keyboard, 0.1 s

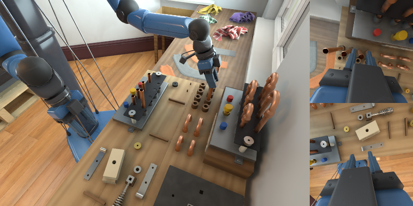R -237 480 320, 34 93 -16, -41 0 -91, 40. L 222 496 541, 38 91 -18, -41 0 -91, 32. Base. Camera 628, -3 75 66, 100 3 0

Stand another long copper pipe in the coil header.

L> x32
